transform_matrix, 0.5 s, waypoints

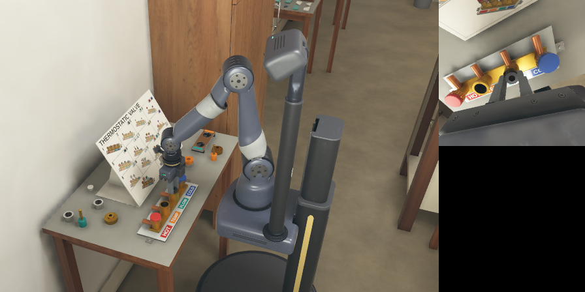R 349 110 74, 0 0 -100, -13 -99 0, 26. Base. Camera -205 1280 1218, 25 -77 -59, -95 -32 3
matrix: 0.991 -0.133 0.003 0.349 -0.133 -0.991 -0.002 0.110 0.003 0.001 -1.000 0.074; gripper: 0.026
base: 0.000 0.000 0.000

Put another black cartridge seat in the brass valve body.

matrix: 0.991 -0.133 0.003 0.349 -0.133 -0.991 -0.001 0.110 0.003 0.001 -1.000 0.073; gripper: 0.038
